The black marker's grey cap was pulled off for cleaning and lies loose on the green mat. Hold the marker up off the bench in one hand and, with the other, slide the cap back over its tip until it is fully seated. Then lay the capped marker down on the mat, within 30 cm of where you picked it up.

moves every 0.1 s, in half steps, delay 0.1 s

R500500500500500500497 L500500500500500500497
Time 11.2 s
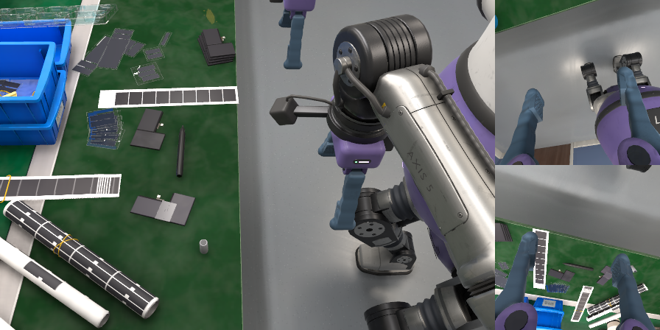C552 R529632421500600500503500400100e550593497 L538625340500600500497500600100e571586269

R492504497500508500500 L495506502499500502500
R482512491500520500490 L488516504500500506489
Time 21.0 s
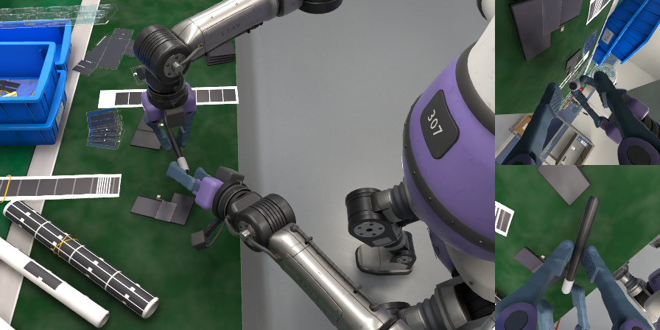C552 R476674398500600500593500537013e541612444 L484670377438539568429436471045e571646282

R524542515 L524454447e526460448
R524548511 L516464463e517468464
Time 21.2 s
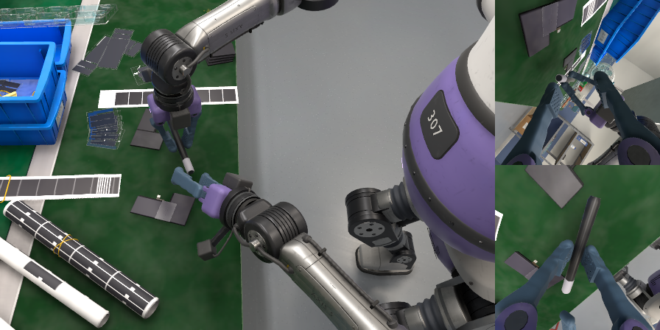C552 R479678400500600500593500537013e540614449 L487665370437539568429436471045e574641275

R517544506 L507478481
R508534503 L502492494
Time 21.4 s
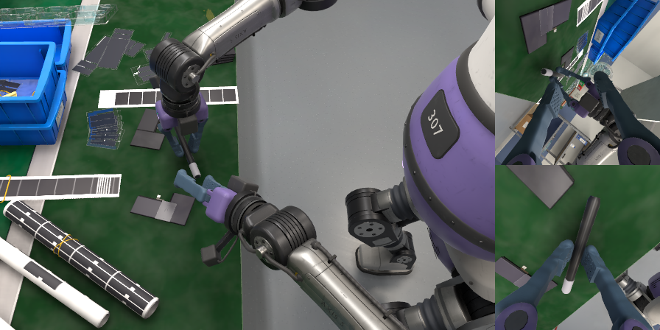C552 R481683401500600500593500537013e540617453 L488661367438538568429435471045e577638271

R504524501
R502518501
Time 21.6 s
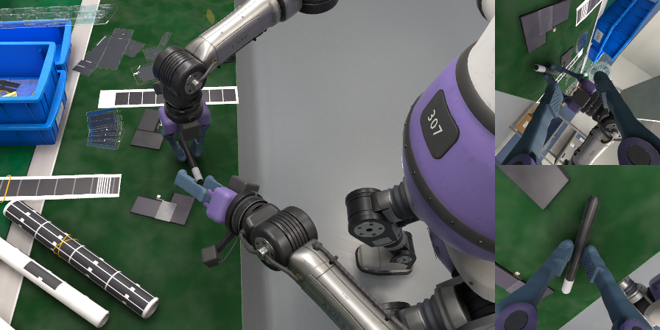C552 R482687401500600500593500537013e541619454 L488661367438539568429436472045e577637270

R500510500
hold
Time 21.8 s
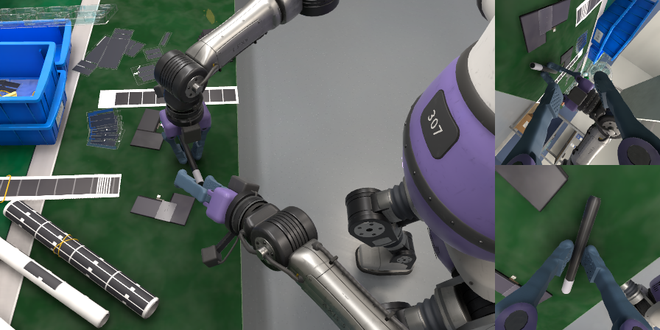C552 R482688401500600500593500537013e541620454 L488661367438539568429436472045e577637270

hold
R500502500500500500523
hold
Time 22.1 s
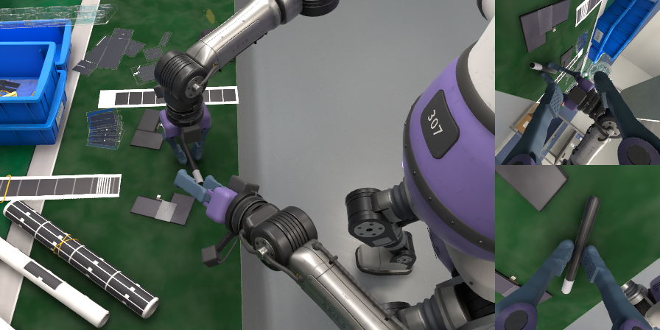C552 R482688401500600500593500537013e541620454 L488661367438539568429436472045e577637270

hold
R498502499
